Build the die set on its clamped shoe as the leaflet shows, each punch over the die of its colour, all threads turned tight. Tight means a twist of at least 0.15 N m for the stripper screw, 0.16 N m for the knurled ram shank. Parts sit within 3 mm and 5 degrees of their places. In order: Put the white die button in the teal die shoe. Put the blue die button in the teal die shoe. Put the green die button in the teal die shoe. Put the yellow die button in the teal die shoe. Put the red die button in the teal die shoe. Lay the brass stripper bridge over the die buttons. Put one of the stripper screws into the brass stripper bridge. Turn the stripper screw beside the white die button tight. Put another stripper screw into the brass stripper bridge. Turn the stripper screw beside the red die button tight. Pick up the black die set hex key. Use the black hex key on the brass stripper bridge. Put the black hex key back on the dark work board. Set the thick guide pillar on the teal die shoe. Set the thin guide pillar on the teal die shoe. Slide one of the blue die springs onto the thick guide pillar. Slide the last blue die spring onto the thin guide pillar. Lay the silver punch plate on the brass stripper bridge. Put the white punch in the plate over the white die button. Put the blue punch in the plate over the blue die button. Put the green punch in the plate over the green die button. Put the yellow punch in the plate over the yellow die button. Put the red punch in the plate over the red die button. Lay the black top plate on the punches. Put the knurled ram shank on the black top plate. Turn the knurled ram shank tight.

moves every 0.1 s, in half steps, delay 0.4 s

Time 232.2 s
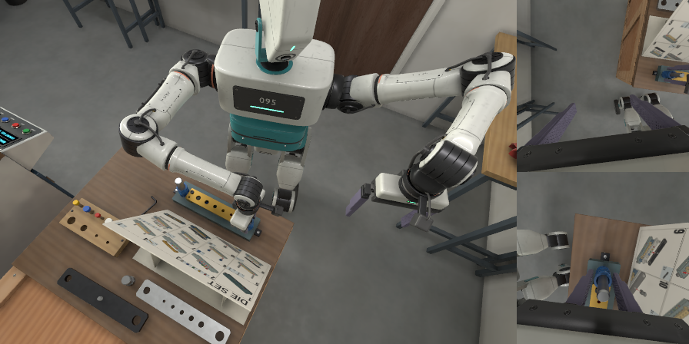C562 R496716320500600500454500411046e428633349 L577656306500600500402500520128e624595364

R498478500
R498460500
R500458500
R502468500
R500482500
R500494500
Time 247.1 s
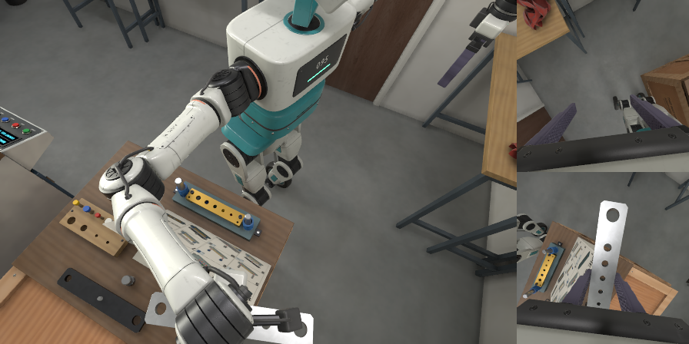C562 R490641252500600499489499401054e445606303 L646631410500600500430500428128e623569481

hold
hold
B497500503
B490500512
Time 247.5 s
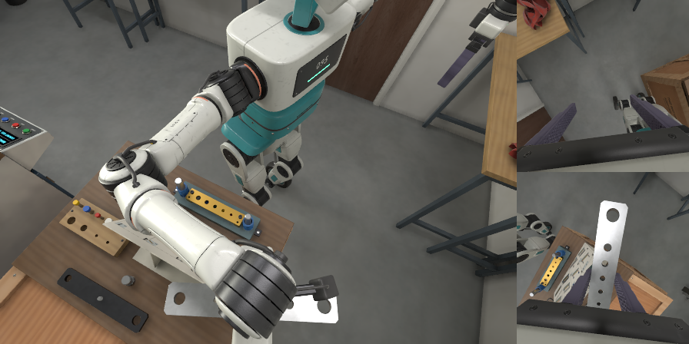C562 R499635257500600500495500400054e448600303 L646631410500600500430500428128e623569481

B479500524
L499498506 B467499537
R501492506 L498498508 B457498548
B448497557
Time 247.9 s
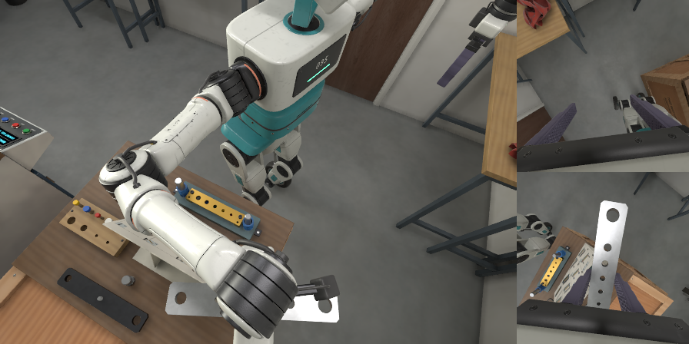C562 R499636257500600500496500400054e448600303 L646631411500600500431500428128e622569482

R500494502500498500500 B442497564
R500496502 L497500503 B438496570
B436495573
R500496500498500500500 B435495574
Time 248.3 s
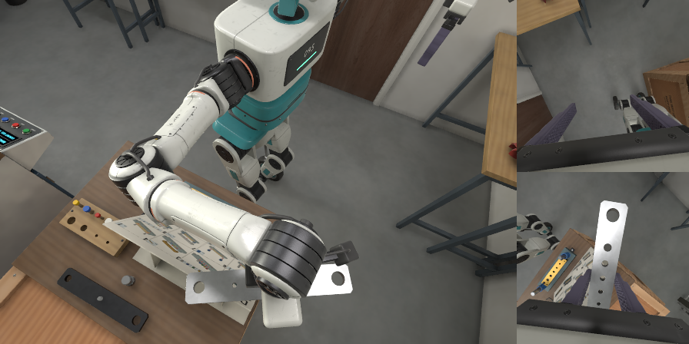C562 R508636267500600500508500400054e451600305 L635631438500600500440500420128e605569501

B437496572
B441496567
B446497561
B453498553
